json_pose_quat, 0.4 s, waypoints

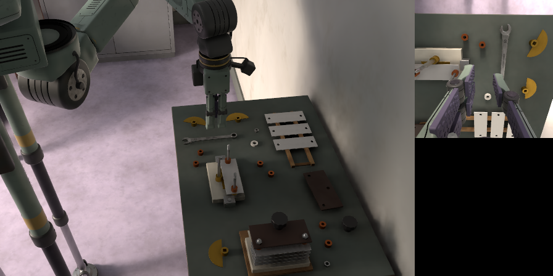R 542 -118 894, 1 -1 -100, 24 97 0, 26. Base. Camera 259 -808 1528, 26 68 -69, 93 -36 -1
{"arm": {"position": [0.542, -0.118, 0.894], "rotation": [0.004, 0.121, 0.993, -0.003], "gripper": 0.026}, "base": [0.000, 0.000, 0.000]}

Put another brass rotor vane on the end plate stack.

{"arm": {"position": [0.529, -0.005, 0.838], "rotation": [0.001, 0.121, 0.993, -0.002]}}
